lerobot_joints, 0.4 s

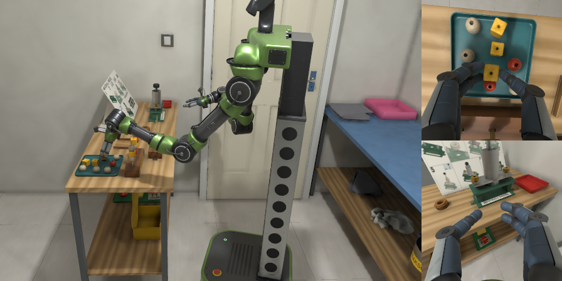R joints 62 7 101 77 -99 29, 502 -555 121, 93 -14 -34, -15 -99 0, 32, tips 0 -26 146, 12 24 147, -12 24 147. L joints -5 32 79 32 -79 104, 738 120 72, 35 9 -93, 24 -97 0, 23, tips 0 20 145, 12 -21 147, -12 -21 146. Torso joints 554. Base. Camera -45 1581 904, 16 -89 -42, -98 -20 4
{"right_j1.pos": 61.5, "right_j2.pos": 7.5, "right_j3.pos": 100.6, "right_j4.pos": 76.8, "right_j5.pos": -99.0, "right_j6.pos": 29.4, "right_grip.pos": 25, "right_thumb_x.pos": 0.0, "right_thumb_y.pos": -25.6, "right_thumb_z.pos": 145.9, "right_index_x.pos": 11.5, "right_index_y.pos": 23.5, "right_index_z.pos": 146.9, "right_middle_x.pos": -11.5, "right_middle_y.pos": 23.8, "right_middle_z.pos": 146.6, "left_j1.pos": -5.2, "left_j2.pos": 31.6, "left_j3.pos": 79.0, "left_j4.pos": 31.8, "left_j5.pos": -79.1, "left_j6.pos": 104.2, "left_grip.pos": 19, "left_thumb_x.pos": 0.0, "left_thumb_y.pos": 19.9, "left_thumb_z.pos": 145.4, "left_index_x.pos": 11.5, "left_index_y.pos": -20.7, "left_index_z.pos": 146.5, "left_middle_x.pos": -11.5, "left_middle_y.pos": -20.6, "left_middle_z.pos": 146.1, "t1.pos": 553.5, "forward.pos": 0.0, "left.pos": 0.0, "turn_left.pos": 0.0}

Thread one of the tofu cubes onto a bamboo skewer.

{"right_j1.pos": 61.5, "right_j2.pos": 7.5, "right_j3.pos": 100.6, "right_j4.pos": 76.8, "right_j5.pos": -99.0, "right_j6.pos": 29.4, "right_grip.pos": 26, "right_thumb_x.pos": 0.0, "right_thumb_y.pos": -25.6, "right_thumb_z.pos": 145.9, "right_index_x.pos": 11.5, "right_index_y.pos": 23.6, "right_index_z.pos": 146.8, "right_middle_x.pos": -11.5, "right_middle_y.pos": 23.9, "right_middle_z.pos": 146.6, "left_j1.pos": -14.2, "left_j2.pos": 33.3, "left_j3.pos": 88.4, "left_j4.pos": 25.7, "left_j5.pos": -84.7, "left_j6.pos": 117.1, "left_grip.pos": 16, "left_thumb_x.pos": 0.0, "left_thumb_y.pos": 17.8, "left_thumb_z.pos": 144.9, "left_index_x.pos": 11.5, "left_index_y.pos": -19.6, "left_index_z.pos": 145.5, "left_middle_x.pos": -11.5, "left_middle_y.pos": -19.0, "left_middle_z.pos": 145.6, "t1.pos": 553.6, "forward.pos": 0.0, "left.pos": 0.0, "turn_left.pos": 0.0}
